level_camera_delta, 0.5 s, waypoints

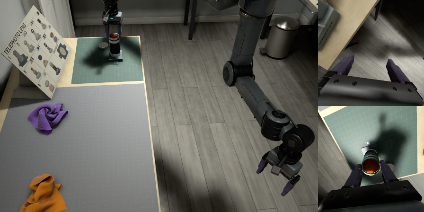R -209 860 1365, 1 100 -1, -100 1 3, 53. L 419 881 524, -8 99 -9, -59 3 81, 94. Base. Camera 1008, 3 71 70, 100 -4 0

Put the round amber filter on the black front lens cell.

R500502500500619500490 L500499500 B500500500
